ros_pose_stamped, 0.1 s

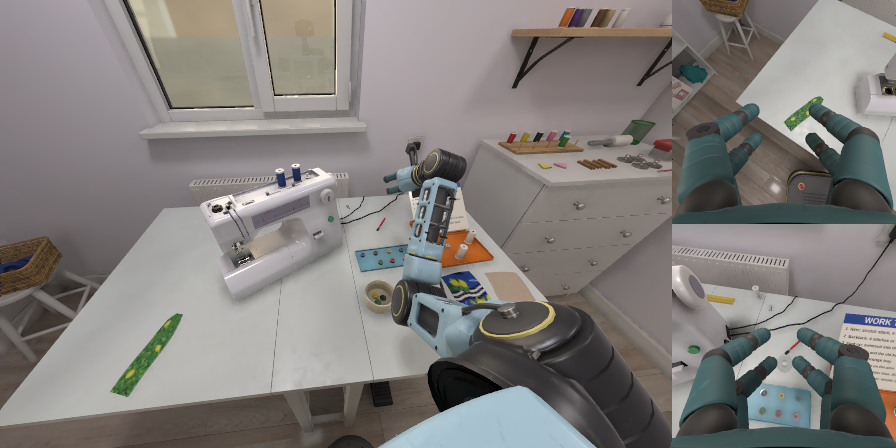R 531 -556 1008, 74 -22 -64, -29 -96 0, 26, tips 19 -21 131, 19 21 131, -19 17 132, -19 -16 131. L 474 290 1079, 64 5 -77, 9 -100 0, 51, tips 19 34 131, 19 -33 131, -19 -33 131, -19 33 131. Base. Head -34 40. Camera 123 -48 1373, 63 -43 -65, -57 -82 0
right_pose: {position: {x: 0.5308, y: -0.5565, z: 1.0077}, orientation: {x: 0.895, y: -0.132, z: 0.421, w: 0.063}}
right_gripper: {position: 0.0264}
right_thumb: {thumb_x: 0.0185, thumb_y: -0.0214, thumb_z: 0.1311}
right_index: {index_x: 0.0186, index_y: 0.0212, index_z: 0.1308}
right_middle: {middle_x: -0.0186, middle_y: 0.0171, middle_z: 0.1318}
right_ring: {ring_x: -0.0186, ring_y: -0.0156, ring_z: 0.1312}
left_pose: {position: {x: 0.4736, y: 0.2901, z: 1.0795}, orientation: {x: -0.939, y: -0.041, z: -0.341, w: 0.014}}
left_gripper: {position: 0.0508}
left_thumb: {thumb_x: 0.0190, thumb_y: 0.0336, thumb_z: 0.1309}
left_index: {index_x: 0.0186, index_y: -0.0334, index_z: 0.1309}
left_middle: {middle_x: -0.0186, middle_y: -0.0333, middle_z: 0.1309}
left_ring: {ring_x: -0.0186, ring_y: 0.0334, ring_z: 0.1311}
base: {forward: 0.0000, left: 0.0000, turn_left: 0.000}
head: {pan: -0.601, tilt: 0.701}

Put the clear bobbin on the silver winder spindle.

right_pose: {position: {x: 0.5625, y: -0.5066, z: 1.0461}, orientation: {x: 0.897, y: -0.108, z: 0.426, w: 0.054}}
right_gripper: {position: 0.0261}
right_index: {index_x: 0.0186, index_y: 0.0210, index_z: 0.1312}
right_middle: {middle_x: -0.0186, middle_y: 0.0138, middle_z: 0.1304}
right_ring: {ring_x: -0.0186, ring_y: -0.0131, ring_z: 0.1305}
left_pose: {position: {x: 0.4736, y: 0.2901, z: 1.0795}, orientation: {x: -0.939, y: -0.041, z: -0.341, w: 0.013}}
left_gripper: {position: 0.0507}
left_thumb: {thumb_x: 0.0190, thumb_y: 0.0340, thumb_z: 0.1310}
left_index: {index_x: 0.0186, index_y: -0.0341, index_z: 0.1313}
left_middle: {middle_x: -0.0186, middle_y: -0.0337, middle_z: 0.1312}
left_ring: {ring_x: -0.0186, ring_y: 0.0335, ring_z: 0.1313}
